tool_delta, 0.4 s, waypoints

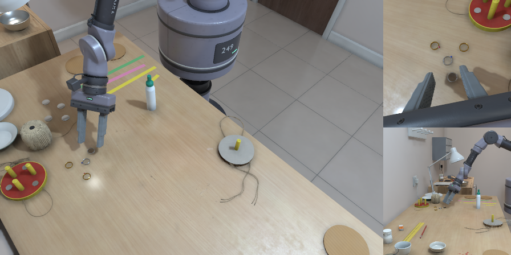R -255 683 488, -12 82 -56, -98 1 22, 47. Camera 731, 4 78 63, 100 -6 0

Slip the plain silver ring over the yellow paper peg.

R499504505499500500500
